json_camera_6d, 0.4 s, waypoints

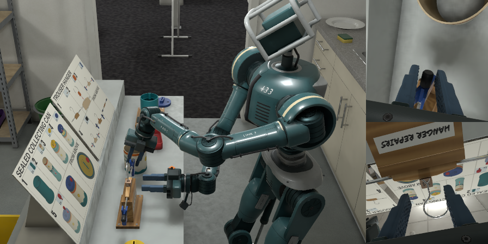R -127 207 1599, -100 -1 0, 0 50 -87, 48. L -186 146 1748, -35 81 47, 94 30 18, 24. Base. Camera 1104, 1 -87 -49
{"right": {"position": [-0.127, 0.207, 1.599], "rotation": [-0.011, 0.867, 0.498, -0.004, 0.498, -0.867], "gripper": 0.048}, "left": {"position": [-0.186, 0.146, 1.748], "rotation": [-0.002, -0.498, 0.867, 0.937, 0.301, 0.175], "gripper": 0.024}, "base": [0.000, 0.000, 0.000]}

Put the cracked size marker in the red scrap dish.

{"right": {"position": [-0.131, 0.207, 1.599], "rotation": [-0.011, 0.867, 0.497, -0.004, 0.497, -0.868], "gripper": 0.048}, "left": {"position": [-0.184, 0.142, 1.746], "rotation": [-0.003, -0.499, 0.866, 0.937, 0.301, 0.176], "gripper": 0.032}, "base": [0.000, 0.000, 0.000]}
